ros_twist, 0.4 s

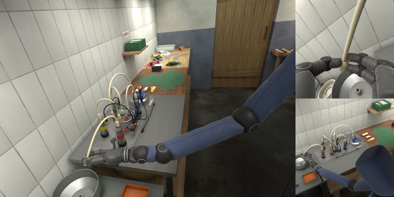R 1156 -290 139, 98 -18 -3, -16 -81 -57, 10, tips 0 -17 157, 15 13 159, -15 16 160. Base. Camera 883 288 701, -8 -88 -47, -98 15 -12

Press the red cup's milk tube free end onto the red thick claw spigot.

twist: {linear: {x: 0.000, y: 0.000, z: 0.000}, angular: {x: 0.00, y: 0.00, z: 0.00}}
gripper: {position: 0.000}
thumb: {thumb_x: 0.000, thumb_y: 0.000, thumb_z: 0.000}
index: {index_x: 0.000, index_y: 0.000, index_z: 0.000}
middle: {middle_x: 0.000, middle_y: 0.000, middle_z: 0.000}
cmd_vel: {linear: {x: 0.000, y: 0.000}, angular: {z: 0.000}}
